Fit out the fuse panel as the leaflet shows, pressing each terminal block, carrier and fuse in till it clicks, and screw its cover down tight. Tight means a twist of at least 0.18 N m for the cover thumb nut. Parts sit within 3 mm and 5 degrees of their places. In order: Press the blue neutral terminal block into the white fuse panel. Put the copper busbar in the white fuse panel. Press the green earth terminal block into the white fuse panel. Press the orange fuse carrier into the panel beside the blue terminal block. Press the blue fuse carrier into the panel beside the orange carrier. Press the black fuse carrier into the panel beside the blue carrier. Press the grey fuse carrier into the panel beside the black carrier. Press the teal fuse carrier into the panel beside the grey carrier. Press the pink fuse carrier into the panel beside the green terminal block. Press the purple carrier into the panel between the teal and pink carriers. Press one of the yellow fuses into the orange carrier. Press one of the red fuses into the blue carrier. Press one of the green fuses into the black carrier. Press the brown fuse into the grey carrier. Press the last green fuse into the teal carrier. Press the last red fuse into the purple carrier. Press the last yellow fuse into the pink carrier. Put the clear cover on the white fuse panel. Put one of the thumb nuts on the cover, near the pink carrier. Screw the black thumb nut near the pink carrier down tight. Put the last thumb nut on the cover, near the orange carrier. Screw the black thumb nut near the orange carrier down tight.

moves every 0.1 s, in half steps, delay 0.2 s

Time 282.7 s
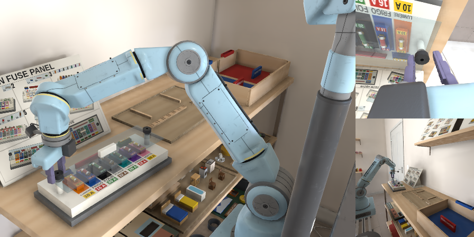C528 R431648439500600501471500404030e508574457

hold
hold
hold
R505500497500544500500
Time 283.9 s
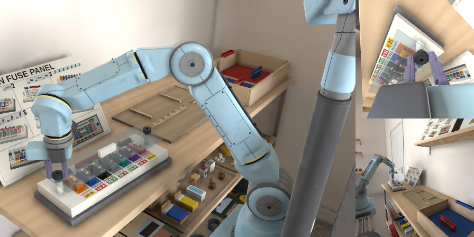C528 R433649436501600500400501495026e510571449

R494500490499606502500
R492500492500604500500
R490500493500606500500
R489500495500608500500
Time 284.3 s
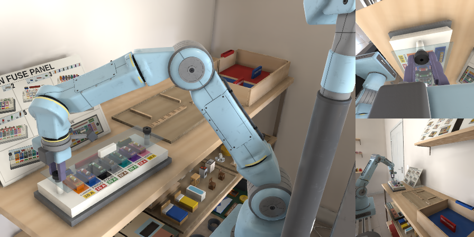C528 R432649434501600500433501575026e509571441

R488500497500608500500
R488500499500610500500
R489500503500608500500
R488500505500610500500
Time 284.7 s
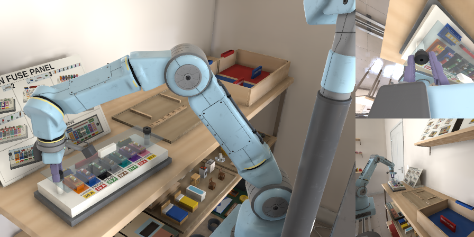C528 R429649433500600499509500600026e507572436

R490500507500610500500
R491500510500614500500
R493500510500614500500
R497500512500614500500
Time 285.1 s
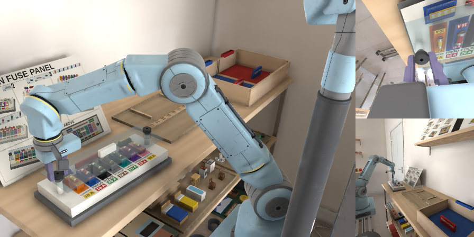C528 R427649434500600500581500559026e506574430

R499500512500612500500e497508468
R501502513500614500500
R505502512500616500500
R507502510500614500500
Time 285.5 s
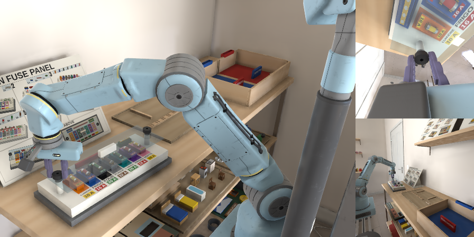C528 R426649437500600500597500476026e505575424

R510502509500614500500
R510502507498614499500
R512502503498614499500
R512502501501614498500
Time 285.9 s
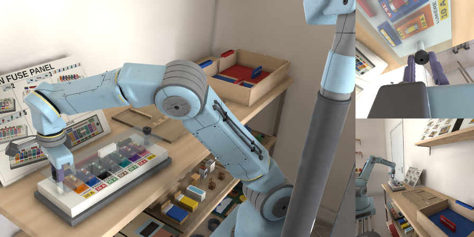C528 R428649439500600500553501416026e505576419

R513502499499616498500
R511502497498612499500
R507502496500580500500
R503502497500532500500
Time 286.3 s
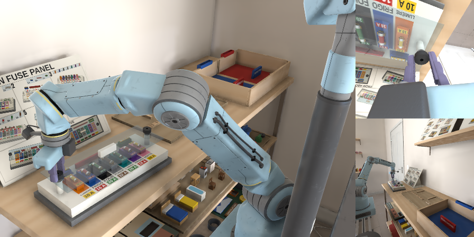C528 R431649439500600500470500405026e505578411

hold
R500502500
R500502500500498500512
hold
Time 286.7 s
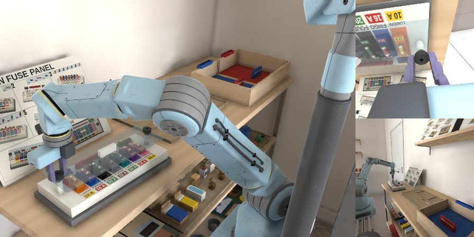C528 R431649439500600500447500415026e505580407

R500502500500500500500
hold
hold
R500500500
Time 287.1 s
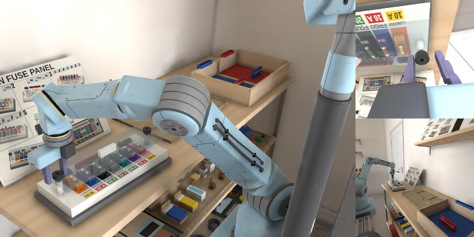C528 R432649439500600501447501415038e505580407

R503502505500498500500
R498500508500466500500
R490498507500420500500
R486498506500392500500
R485500502500386500500
R482500497499386502500
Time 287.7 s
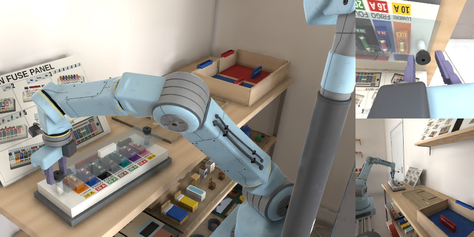C528 R430649440500600501485501401038e505578413

R483500493500386500500
R486498490500386500500
R489500487500386500500
R494498486500388500500
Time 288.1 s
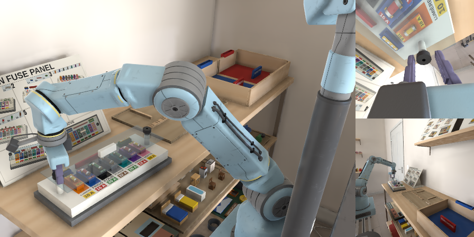C528 R427649439500600500567500425038e504576421

R496500484500388500500
R499500483500384500500
R502500484500388500500
R506500485500386500500
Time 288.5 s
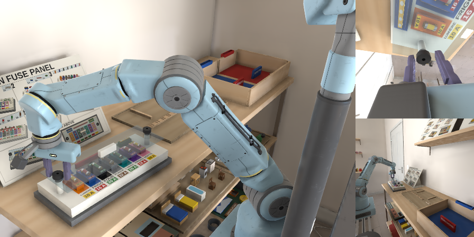C528 R425649436500600500600500502038e504575427

R510500486500388500500
R512500489500388500500
R515500492500386500500
R516500494500386500500
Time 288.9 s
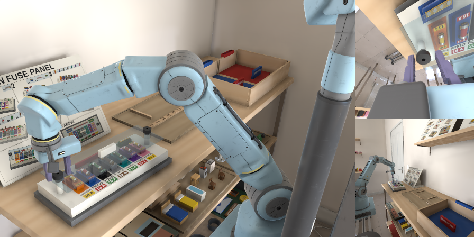C528 R427649433500600500563500578038e506573433

R515500498502390501500
R516500502502390501500
R517500505500390500500
R514500508500394500500
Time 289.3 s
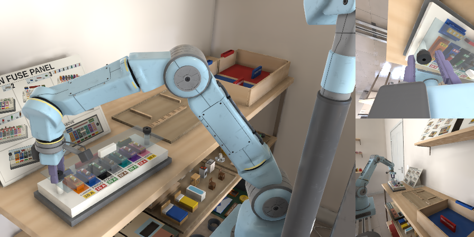C528 R430649432500600500482500598038e508571438

R512500510500396500500
R509500511500398500500
R506500514500394500500e504498522
R504500516500398500500
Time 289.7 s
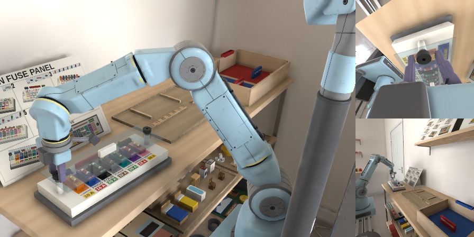C528 R433649434500600500416500554038e510570445

R500500515500398500500
R498500516501398498500
R494500515501396498500
R492500512500396500500
